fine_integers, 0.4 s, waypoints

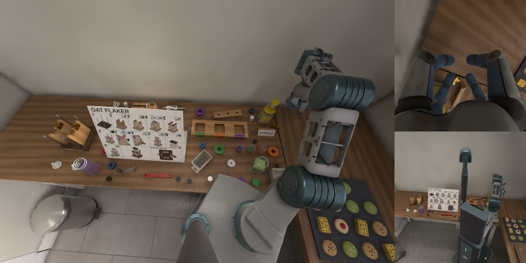R 697 5 146, 9 -32 -94, -97 -23 -1, 41, tips 0 -30 158, 30 0 157, 0 30 157, -31 0 157. Base. Head 34 62. Camera -6 199 757, 39 26 -88, 56 -83 0
69666,547,14648,22811,-18157,3987,4097,0,-2961,15757,3049,0,15737,0,3036,15749,-3055,0,15744,0,0,0,5925,10808

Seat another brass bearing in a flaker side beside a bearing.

65310,2636,15193,26902,-13464,2583,4078,0,-2953,15759,3036,0,15742,0,3024,15754,-3043,0,15749,-1,0,-3,5920,10805
